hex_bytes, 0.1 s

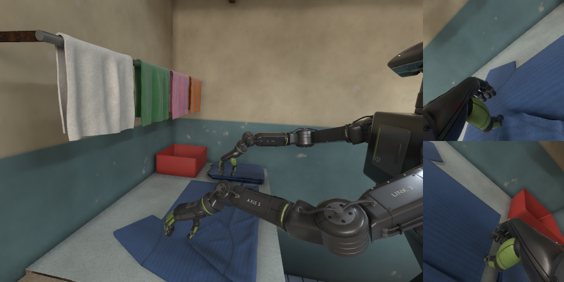R 101 404 1075, 1 100 0, -98 1 21, 36, tips 15 21 125, 21 73 126, 4 72 125, -13 73 122, -27 75 109. L -83 446 622, -22 97 5, 96 23 -19, 47, tips 15 -17 124, 21 -79 126, 4 -80 125, -13 -79 121, -27 -82 109. Base. Camera 487, 1 21 98, 100 -4 0

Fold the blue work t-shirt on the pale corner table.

8157D28248008008009F88008008008008008008008008008008008008008008007F57F27E47958087FE97A800800800800800800800800800800800800800800800800800800
